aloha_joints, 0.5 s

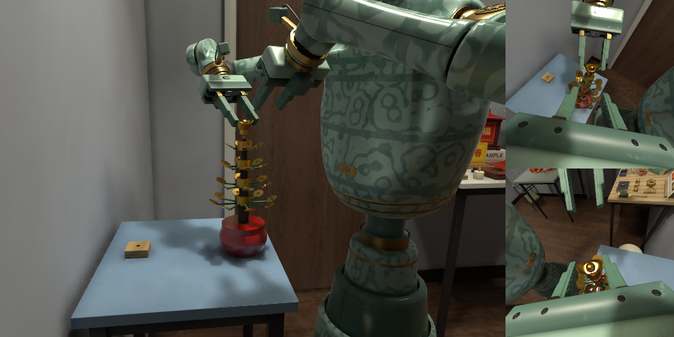R joints 76 52 -71 117 -86 70 -63, 390 -73 307, -14 75 -64, 99 17 -1, 44. L joints 74 45 -61 124 -103 71 -37, 387 30 348, 1 -76 -65, -100 -1 -1, 40. Torso joints 367. Base. Camera 744 632 383, -46 -86 -23, -88 47 2
[1.291, 0.786, -1.072, 2.166, -1.793, 1.246, -0.640, 0.37, 1.326, 0.902, -1.238, 2.037, -1.493, 1.228, -1.106, 0.40, 0.367, 0.000, 0.000, 0.000]

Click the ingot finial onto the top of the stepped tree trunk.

[1.291, 0.786, -1.072, 2.166, -1.793, 1.246, -0.640, 0.37, 1.313, 0.902, -1.244, 2.036, -1.500, 1.217, -1.111, 0.31, 0.367, 0.000, 0.000, 0.000]
